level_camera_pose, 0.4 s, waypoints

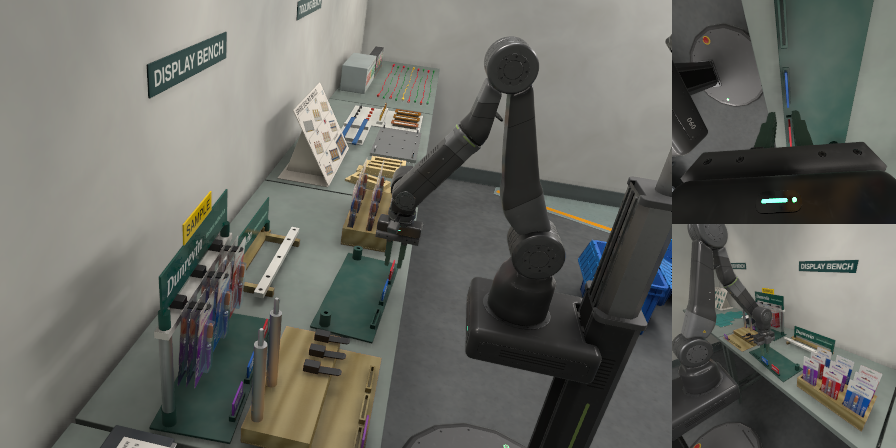R 231 773 1276, 0 100 0, -97 0 26, 22. Base. Camera 880, 5 47 88, 99 -10 0
R558693569500600500403500526022 B500500500

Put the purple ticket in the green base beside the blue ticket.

R551690532500600500403500524022
